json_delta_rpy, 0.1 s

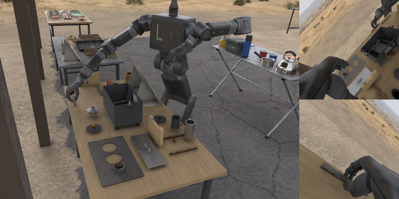R 592 -394 51, 0 0 -100, 86 -50 1, 8, tips 15 34 124, 24 57 125, 6 58 125, -10 41 57, -21 41 52. L 454 338 445, 0 0 -100, -70 71 0, 96, tips 15 12 123, 21 -106 124, 4 -106 125, -13 -107 122, -28 -104 102. Base. Camera 1535 970 883, -72 -53 -45, -61 79 4

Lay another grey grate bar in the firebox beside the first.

{"right": {"grip": 0.00, "little": {"little_x": -0.5, "little_y": 1.3, "little_z": -1.2}}}
